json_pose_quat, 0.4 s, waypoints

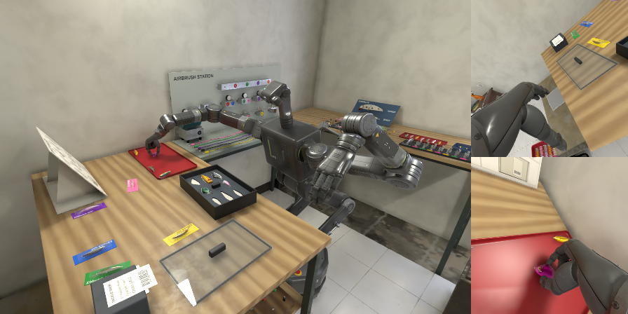R 647 -527 27, 0 0 -100, 76 -65 0, 14, tips 15 26 124, 16 66 125, 6 43 66, -10 41 58, -21 40 53. L 351 490 218, 0 0 -100, -98 -17 0, 96, tips 15 12 123, 21 -106 124, 4 -106 125, -13 -107 122, -28 -104 102. Base. Camera 911 929 625, -45 -79 -41, -87 49 0
{"right": {"position": [0.647, -0.527, 0.027], "rotation": [0.001, -0.907, -0.421, 0.000], "gripper": 0.014, "thumb": [0.015, 0.026, 0.124], "index": [0.016, 0.066, 0.125], "middle": [0.006, 0.043, 0.066], "ring": [-0.010, 0.041, 0.058], "little": [-0.021, 0.040, 0.053]}, "left": {"position": [0.351, 0.490, 0.218], "rotation": [0.000, 0.766, -0.643, 0.001], "gripper": 0.096, "thumb": [0.015, 0.012, 0.123], "index": [0.021, -0.106, 0.124], "middle": [0.004, -0.106, 0.125], "ring": [-0.013, -0.107, 0.122], "little": [-0.028, -0.104, 0.102]}, "base": [0.000, 0.000, 0.000]}

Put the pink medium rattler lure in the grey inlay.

{"right": {"position": [0.648, -0.527, 0.037], "gripper": 0.000, "thumb": [0.016, 0.034, 0.122], "index": [0.017, 0.058, 0.123], "middle": [0.006, 0.045, 0.063], "ring": [-0.011, 0.042, 0.056], "little": [-0.021, 0.041, 0.052]}}
